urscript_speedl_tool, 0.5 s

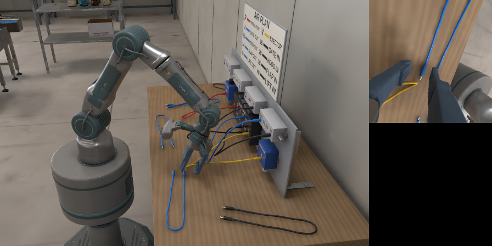R -12 815 1061, -39 92 -3, -92 -39 -5, 43. Base. Camera 1663, -1 50 87, 100 1 0

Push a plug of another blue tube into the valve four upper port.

speedl(in_tool([0.003, -0.011, 0.044, 0.02, -0.05, 0.11]), a=5)
rq_move(224)
set_base([0.000, 0.000, 0.000])
